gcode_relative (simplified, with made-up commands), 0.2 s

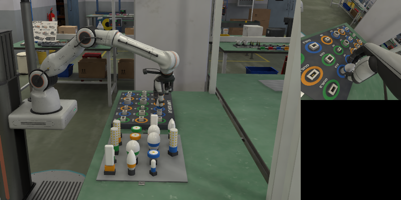R 685 0 97, 2 0 -100, -15 99 0, 39, tips 21 36 177, 34 96 178, 9 97 178, -14 57 94, -30 55 85. Base. Camera 678 -1632 662, -3 95 -32, 100 3 1

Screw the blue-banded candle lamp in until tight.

G91 G1 X0.1 Y-0.2 Z0.5 A0.2 B0.2 C2.5 S38.7
